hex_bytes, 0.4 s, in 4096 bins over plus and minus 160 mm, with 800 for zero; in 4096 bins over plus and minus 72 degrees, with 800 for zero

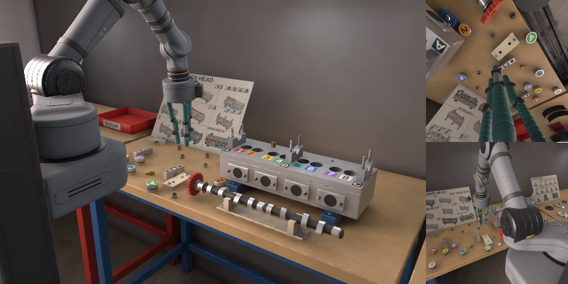R -93 407 1141, 5 100 7, -61 9 -79, 28. Base. Camera 1359, 0 34 94, 100 0 0

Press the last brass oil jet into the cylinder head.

5539DEA82760818B63C8E800800800
